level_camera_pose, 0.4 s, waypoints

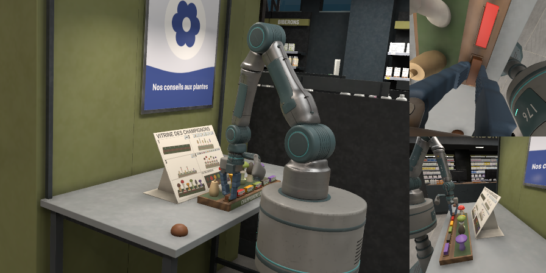R 146 518 1645, -1 100 0, 82 1 -57, 16. Base. Camera 569, 1 17 98, 100 -7 0
R537630661499600500582501443016 B500500500

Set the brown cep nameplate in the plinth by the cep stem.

R537630661499600499582501443027
